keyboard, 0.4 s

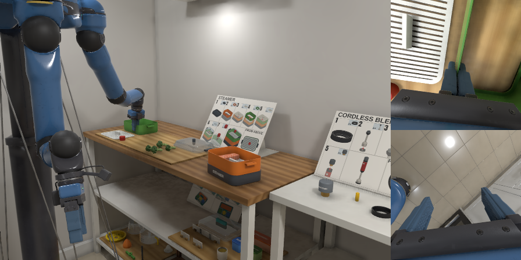R -289 446 794, 17 94 -30, 21 -33 -92, 94. L -375 484 2140, -14 98 15, 75 0 66, 7. Base. Camera 530, 0 22 97, 100 0 0

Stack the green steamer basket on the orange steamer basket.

L> d9 r44 s8 q2 x7
